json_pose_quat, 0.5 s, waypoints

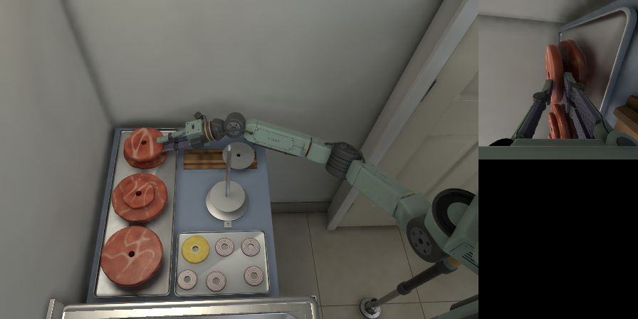R 1021 186 69, 66 68 -32, -22 -23 -95, 19. Base. Camera 388 591 1089, 33 -43 -84, -75 -66 4
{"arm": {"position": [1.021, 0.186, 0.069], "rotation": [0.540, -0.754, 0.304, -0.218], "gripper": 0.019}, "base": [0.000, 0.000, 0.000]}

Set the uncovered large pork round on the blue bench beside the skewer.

{"arm": {"position": [1.022, 0.187, 0.079], "rotation": [0.537, -0.756, 0.305, -0.217], "gripper": 0.011}}
